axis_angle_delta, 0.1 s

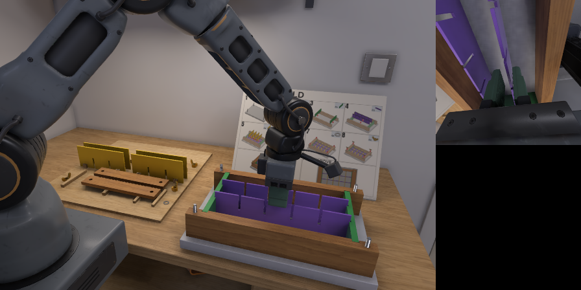R 354 -369 112, 0 0 -100, -100 0 0, 16. Base. Camera -201 -400 463, 88 27 -39, 30 -96 1

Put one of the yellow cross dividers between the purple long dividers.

position: 1.2 2.4 2.8
base: 0.0 0.0 0.0
